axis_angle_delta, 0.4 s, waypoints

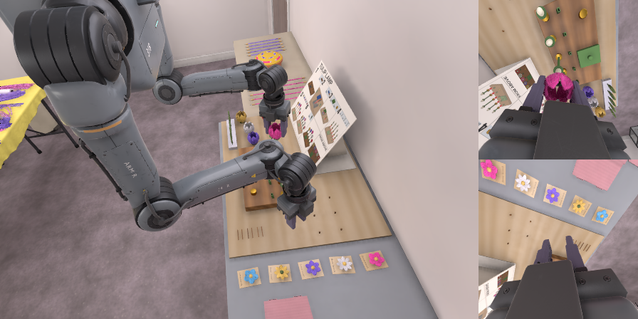R 360 -221 211, 0 0 -100, -86 -51 0, 29. L 364 121 249, 0 0 -100, -86 50 0, 48. Base. Camera 258 -642 928, -4 69 -72, 99 -8 -13

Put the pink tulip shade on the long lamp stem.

left position: -0.1 -0.2 -2.0; rotation: 0.14 0.04 -0.99 0.4; gripper: 4.6
base: 0.0 0.0 0.0
